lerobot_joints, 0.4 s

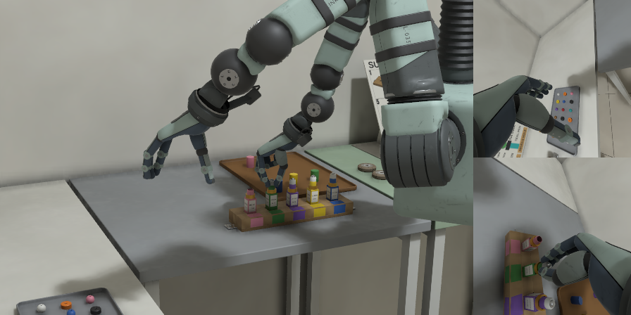R joints 149 -6 -1 134 -4 22 2, 450 -184 894, 0 0 -100, 100 3 0, 6, tips 12 27 104, 20 44 106, 5 48 105, -8 36 47. L joints 170 -13 -36 129 -34 -11 -11, 433 289 1053, 0 0 -100, -100 0 0, 81, tips 13 10 103, 18 -89 104, 3 -89 105, -11 -90 102. Torso joints 679. Base. Camera -109 1373 1444, 36 -89 -29, -92 -38 0
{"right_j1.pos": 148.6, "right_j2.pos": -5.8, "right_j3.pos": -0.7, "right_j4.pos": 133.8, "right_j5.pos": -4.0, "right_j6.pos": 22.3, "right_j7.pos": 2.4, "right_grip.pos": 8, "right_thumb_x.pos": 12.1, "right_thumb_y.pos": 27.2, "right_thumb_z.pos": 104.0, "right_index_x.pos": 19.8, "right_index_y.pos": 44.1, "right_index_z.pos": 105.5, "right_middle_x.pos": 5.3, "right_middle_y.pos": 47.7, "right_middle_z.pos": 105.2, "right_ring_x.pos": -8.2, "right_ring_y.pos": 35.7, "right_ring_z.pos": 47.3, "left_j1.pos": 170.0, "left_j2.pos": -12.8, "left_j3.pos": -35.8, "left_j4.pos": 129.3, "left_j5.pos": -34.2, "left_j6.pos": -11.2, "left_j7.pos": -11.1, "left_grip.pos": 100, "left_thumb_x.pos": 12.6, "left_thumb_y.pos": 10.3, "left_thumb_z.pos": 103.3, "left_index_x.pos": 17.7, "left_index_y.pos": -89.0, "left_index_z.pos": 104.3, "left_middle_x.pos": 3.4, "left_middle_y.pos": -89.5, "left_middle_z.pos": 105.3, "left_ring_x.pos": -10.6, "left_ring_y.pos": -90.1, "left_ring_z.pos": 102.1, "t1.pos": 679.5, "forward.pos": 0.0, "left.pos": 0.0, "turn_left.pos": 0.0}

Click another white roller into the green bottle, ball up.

{"right_j1.pos": 147.6, "right_j2.pos": -6.4, "right_j3.pos": -0.4, "right_j4.pos": 133.7, "right_j5.pos": -3.3, "right_j6.pos": 23.1, "right_j7.pos": 4.2, "right_grip.pos": 10, "right_thumb_x.pos": 12.1, "right_thumb_y.pos": 26.2, "right_thumb_z.pos": 104.0, "right_index_x.pos": 19.9, "right_index_y.pos": 45.5, "right_index_z.pos": 105.8, "right_middle_x.pos": 5.4, "right_middle_y.pos": 48.7, "right_middle_z.pos": 105.3, "right_ring_x.pos": -8.2, "right_ring_y.pos": 35.0, "right_ring_z.pos": 48.1, "left_j1.pos": 170.0, "left_j2.pos": -12.8, "left_j3.pos": -35.8, "left_j4.pos": 129.3, "left_j5.pos": -34.2, "left_j6.pos": -11.2, "left_j7.pos": -11.1, "left_grip.pos": 100, "left_thumb_x.pos": 12.6, "left_thumb_y.pos": 10.3, "left_thumb_z.pos": 103.3, "left_index_x.pos": 17.7, "left_index_y.pos": -89.0, "left_index_z.pos": 104.3, "left_middle_x.pos": 3.4, "left_middle_y.pos": -89.5, "left_middle_z.pos": 105.3, "left_ring_x.pos": -10.6, "left_ring_y.pos": -90.1, "left_ring_z.pos": 102.1, "t1.pos": 679.5, "forward.pos": 0.0, "left.pos": 0.1, "turn_left.pos": 0.0}
